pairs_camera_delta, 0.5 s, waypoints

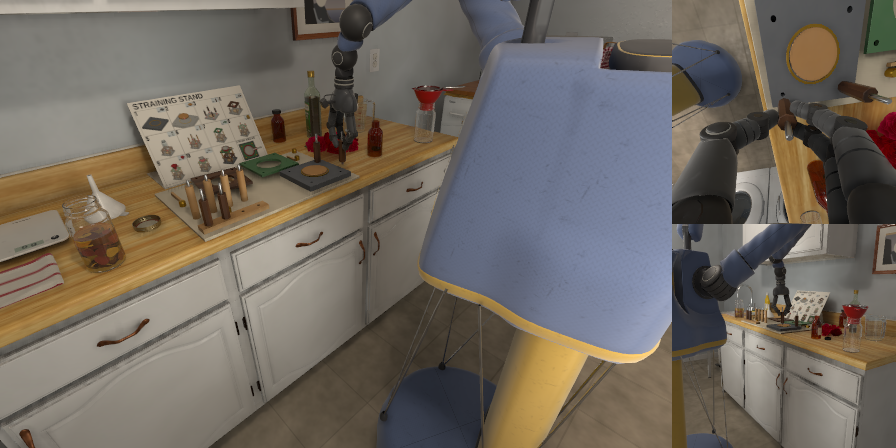R 23 -274 1183, -1 82 57, -52 -49 70, 12, tips 0 -17 176, 15 17 177, -15 17 177. Base. Camera 1426, -2 -85 -52

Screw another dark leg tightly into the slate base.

position x=-5 y=+9 z=+2 rotation rx=-0.9 ry=+0.1 rz=-0.1 grip=-12 thumb thumb_x=+0 thumb_y=+17 thumb_z=-7 index index_x=+0 index_y=-14 index_z=-5 middle middle_x=+0 middle_y=-15 middle_z=-5 | base forward=+0 left=+0 turn_left=+0.0
